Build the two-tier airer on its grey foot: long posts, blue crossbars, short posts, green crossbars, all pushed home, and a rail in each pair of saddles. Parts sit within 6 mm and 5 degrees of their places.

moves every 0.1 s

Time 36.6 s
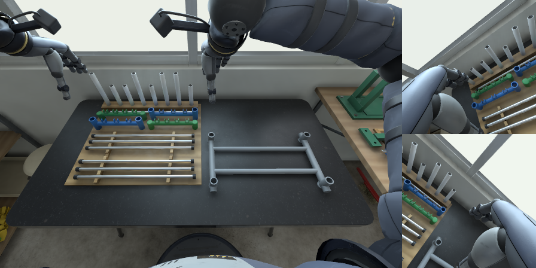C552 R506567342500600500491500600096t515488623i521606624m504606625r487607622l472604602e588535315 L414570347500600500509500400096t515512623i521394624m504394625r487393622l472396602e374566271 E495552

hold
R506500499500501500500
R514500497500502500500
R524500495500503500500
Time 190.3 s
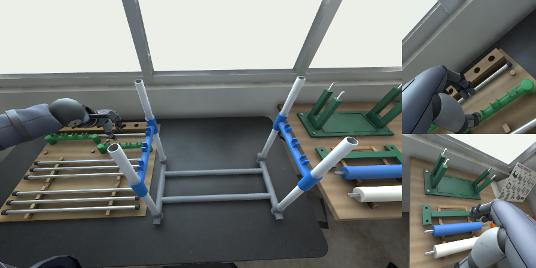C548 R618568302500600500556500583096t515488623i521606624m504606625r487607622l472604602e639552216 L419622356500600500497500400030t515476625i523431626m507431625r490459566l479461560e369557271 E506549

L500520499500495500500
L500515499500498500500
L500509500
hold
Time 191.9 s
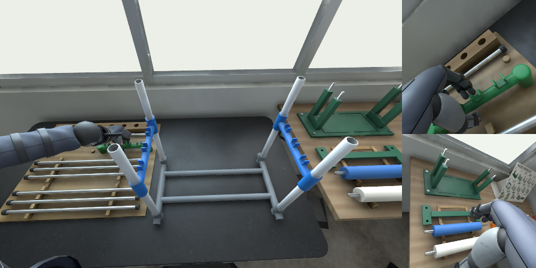C548 R618568302500600500556500583096t515488623i521606624m504606625r487607622l472604602e639552216 L419643356500600500504500400030t515476625i523431626m507431625r490459566l479461560e371563275 E506549

hold
L500500500
Lt500494500i500505500m500504500
Lt500493500i500506500m500505500
Lt500493500i500506500m500505500
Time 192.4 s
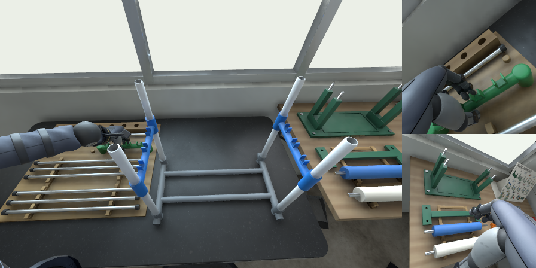C548 R618568302500600500556500583096t515488623i521606624m504606625r487607622l472604602e639552216 L419643356500600500504500400021t515471625i523436626m507434625r490459566l479461560e371563275 E506549

Lt500494500i500506500m500505500
Lt500494500i500506500m500505500
Lt500499500i500501500m500505500
Lt500496499i500503499m500501500
Lt501490497i499505498m499503498r500500499l500500499
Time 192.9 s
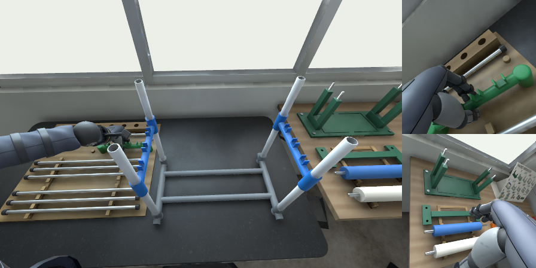C548 R618568302500600500556500583096t515488623i521606624m504606625r487607622l472604602e639552216 L419643357500600500504500400016t515469625i524439626m507438626r490459566l479461560e371563275 E506549

Lt502484495i499508497m499505497r500500497l500500497
Lt502482494i499509497m499507497
L500499500r500500497
L500496500r500500497l501500498
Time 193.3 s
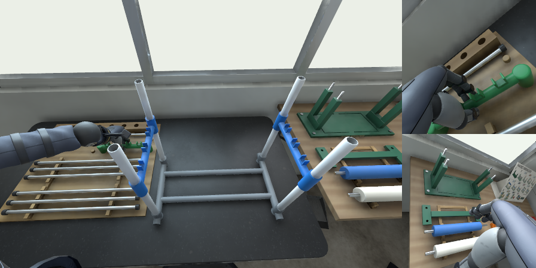C548 R618568302500600500556500583096t515488623i521606624m504606625r487607622l472604602e639552216 L419643356500600500504500400014t515467625i524439626m506438625r490459563l479460557e372563275 E506549

L500492500i498509497l501499498
L500485500r500500497l501499498
L500478500500501500500r500500497l500500498
L502468500500504500500
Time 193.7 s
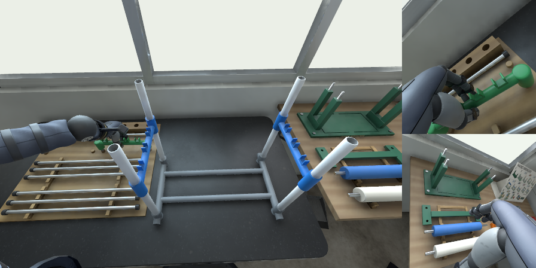C548 R618568302500600500556500583096t515488623i521606624m504606625r487607622l472604602e639552216 L419635356500600500503500400014t515467625i524439626m506438625r490460560l479460554e371561274 E506549

L504459501500507500500t502484495m500507497r500499497l500500498
L509450502500510500500
L515445503500512500500e499486500
L523443505500513500500r499499498l500499499e503485509
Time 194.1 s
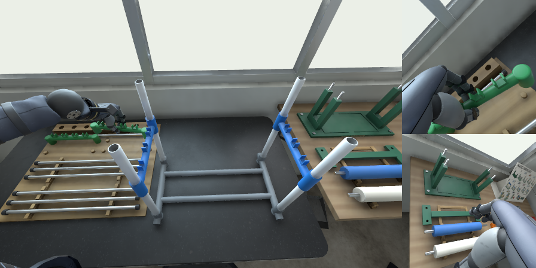C548 R618568302500600500556500583096t515488623i521606624m504606625r487607622l472604602e639552216 L423616357500600500490500401014t515467625i524439626m506438625r491459558l479460552e369556271 E506549

L528445506499513500500
L533448507499513500500
L536451508500513500500
L540454509500513500500
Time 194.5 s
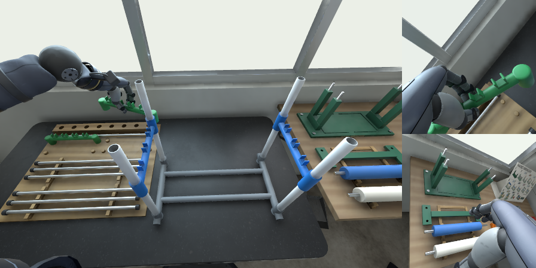C548 R618568302500600500556500583096t515488623i521606624m504606625r487607622l472604602e639552216 L439591361500600500468500405014t515467625i524439626m506438625r490458556l478459552e373551280 E506549

L543456510500513500500e521482531
L546459510500513500500
L547461510500513500500
L549463509500513499500
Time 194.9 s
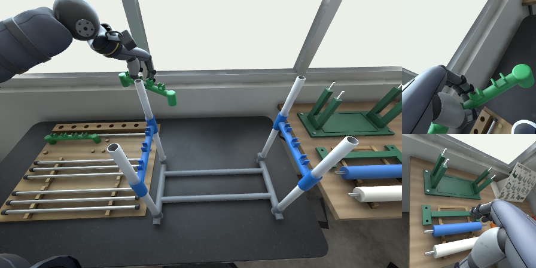C548 R618567302500600500556500583096t515488623i521606624m504606625r487607622l472604602e639552216 L460572365500600500449500414014t515467625i524439626m506438625r490458556l478459552e384543294 E506549

L550464508500513499500
L550465506500513500500
L551466503500513500500e539480525
L553467499501513500500e540479521
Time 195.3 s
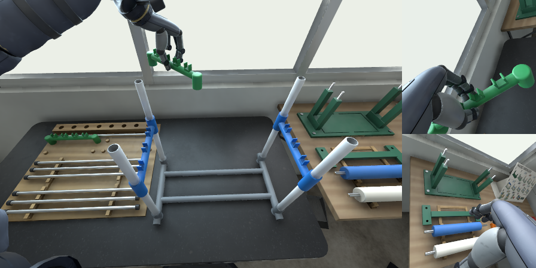C548 R618568302500600500556500583096t515488623i521606624m504606625r487607622l472604602e639552216 L479559367500600499435499424014t515467625i524439626m506438625r490458556l478459552e400536307 E506549

L553468495501513500500e541481518
L552469491500512499500e541483515
L552471487500512499500e541483512
L552474482501513500500e541484509
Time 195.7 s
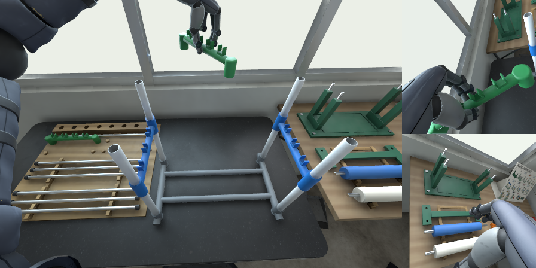C548 R618568302500600500556500583096t515488623i521606624m504606625r487607622l472604602e639552216 L506545363500600500420500440014t515467625i524439626m506438625r490458556l478459552e419528314 E506549

L552475477501513500500e541485506
L550477473500513500500e540485503
L549480469500513500500e539487501
L548483465500513499500e536488499
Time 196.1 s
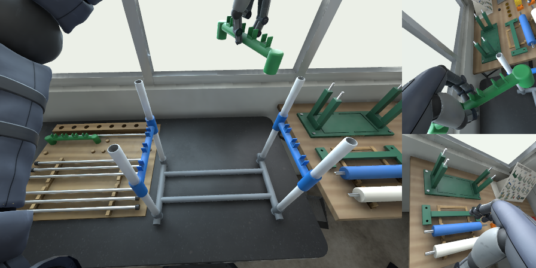C548 R618568302500600500556500583096t515488623i521606624m504606625r487607622l472604602e639552216 L528535351499600500409500458014t515467625i524439626m506438625r490458556l478459552e437521316 E506549

L546486462500513499500
L545488460500513500500
L545491459500513500500
L545496460500512499500e536493493
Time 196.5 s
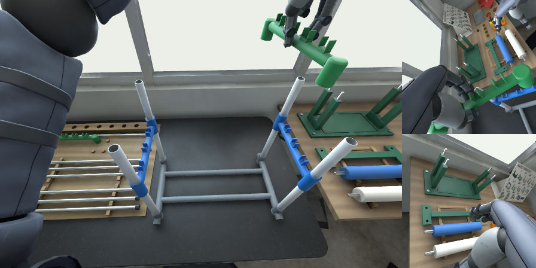C548 R618568302500600500556500583096t515488623i521606624m504606625r487607622l472604602e639552216 L548531333500600500403500476014t515467625i524439626m506438625r490458556l478459552e453517314 E506549

L543502463500512499500e531488489
L536511468500511500500e522485487
L527519475500509500500e514487489
L516525485500507499500e505493495
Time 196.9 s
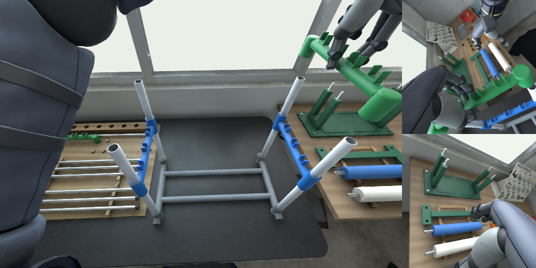C548 R618568302500600500556500583096t515488623i521606624m504606625r487607622l472604602e639552217 L563537321499600500400499492014t515467625i524439626m506438625r490458556l478459552e463512309 E506549

L507526494500506499500e499500501
L501522498e497505504
L499516500e497506504
L499508500e498503502
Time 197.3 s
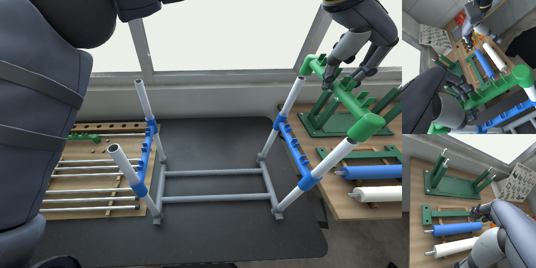C548 R618568302500600500556500583096t515488623i521606624m504606625r487607622l472604602e639552216 L564545320500600500400500496014t515467625i524439626m506438625r490458556l478459552e463513310 E506549

hold
hold
hold
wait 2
L499501500500499499500
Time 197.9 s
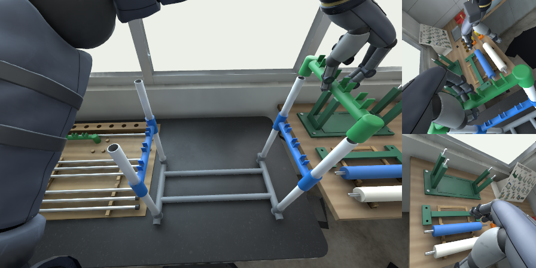C548 R618568302500600500556500583096t515488623i521606624m504606625r487607622l472604602e639552216 L564545320500600500400500496014t515467625i524439626m506438625r490458556l478459552e463513310 E506549

L499503500500498498500
L499504500
L499503500
L500503500
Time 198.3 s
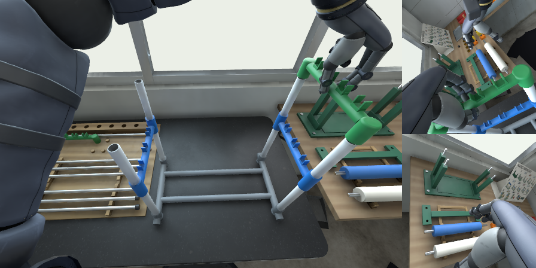C548 R618568302500600500556500583096t515488623i521606624m504606625r487607622l472604602e639552216 L564547320502600500400502494014t515467625i524439626m506438625r490458556l478459552e461513311 E506549

L500503500
L500503500
L499502500
L499503500
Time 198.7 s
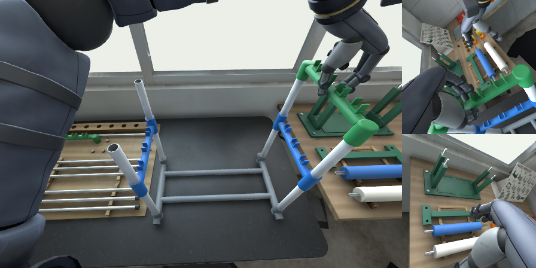C548 R618568302500600500556500583096t515488623i521606624m504606625r487607622l472604602e639552216 L564548320502600500400502494014t515467625i524439626m506438625r490458556l478459552e461514311 E506549

L500503500
hold
hold
hold
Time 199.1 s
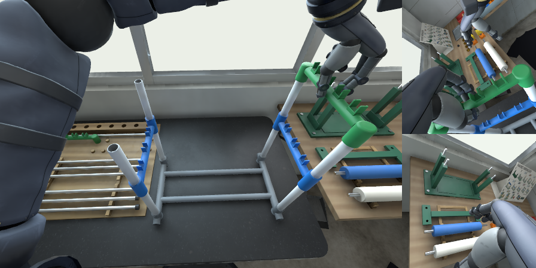C548 R618568302500600500556500583096t515488623i521606624m504606625r487607622l472604602e639552216 L564549320502600500400502494014t515467625i524439626m506438625r490458556l478459552e461514311 E506549

L499501500
L499502500
L499504500
L500505500
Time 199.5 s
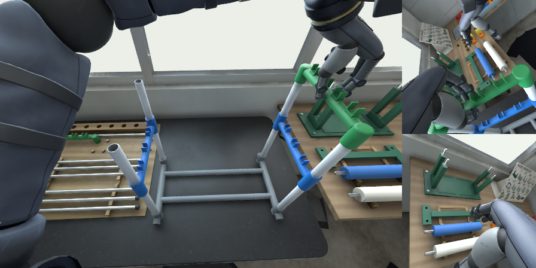C548 R618568302500600500556500583096t515488623i521606624m504606625r487607622l472604602e639552216 L564551320502600500400502494014t515467625i524439626m506438625r490458556l478459552e461515312 E506549

L500506500
L500506500
L500505500
L500503500
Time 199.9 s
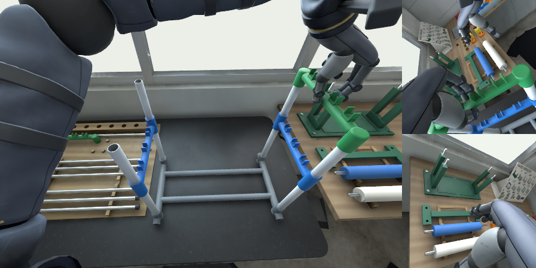C548 R618568302500600500556500583096t515488623i521606624m504606625r487607622l472604602e639552216 L564553320502600500400502494014t515467625i524439626m506438625r490458556l478459552e460516312 E506549

L499502500
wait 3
L500500500t501492498i499505499m500504499
L500499500t500501500i500500501m500501500
L500497500t500502500i500498500m500498500
